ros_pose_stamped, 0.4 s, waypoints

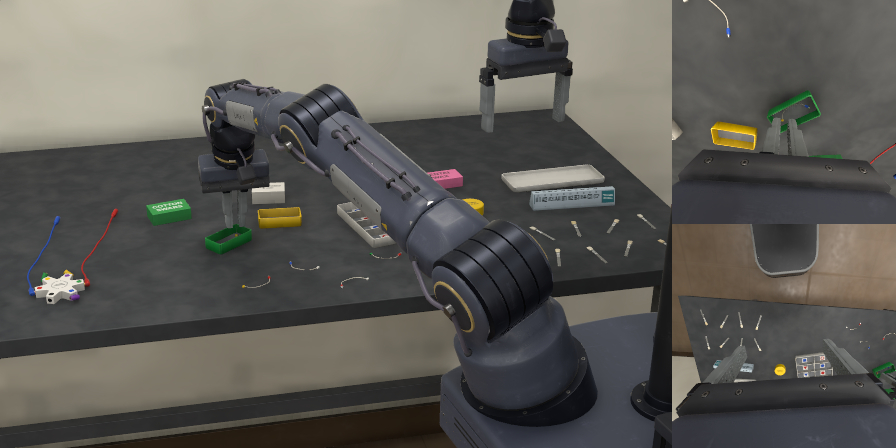R 443 -46 266, 0 0 -100, 0 100 0, 110. L 715 339 45, 18 -2 -98, 13 99 0, 10. Camera -953 762 856, 85 -31 -43, -35 -94 -1
right_pose: {position: {x: 0.4429, y: -0.0458, z: 0.2656}, orientation: {x: 0.000, y: -1.000, z: 0.000, w: 0.001}}
right_gripper: {position: 0.1100}
left_pose: {position: {x: 0.7147, y: 0.3394, z: 0.0446}, orientation: {x: 0.063, y: 0.994, z: -0.007, w: 0.091}}
left_gripper: {position: 0.0100}

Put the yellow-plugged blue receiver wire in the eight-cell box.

right_pose: {position: {x: 0.4431, y: -0.0457, z: 0.2655}, orientation: {x: 0.000, y: -1.000, z: 0.000, w: 0.001}}
left_pose: {position: {x: 0.7185, y: 0.3383, z: 0.0170}, orientation: {x: 0.063, y: 0.994, z: -0.007, w: 0.091}}
